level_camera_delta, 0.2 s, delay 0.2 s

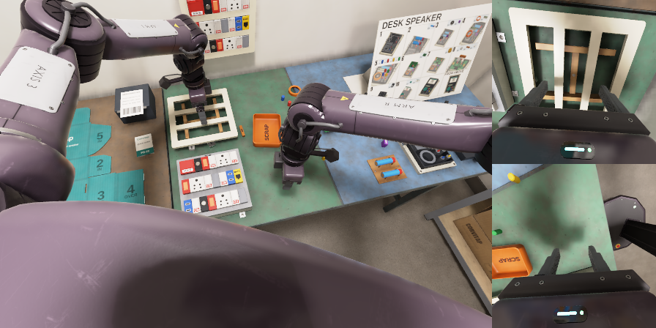R 116 622 280, 0 100 0, -5 0 -100, 56. L -155 645 548, 0 100 0, -22 0 98, 101. Base. Camera 712, 0 89 46, 100 0 0

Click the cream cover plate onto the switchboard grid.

L499524499500499500500 B500500500
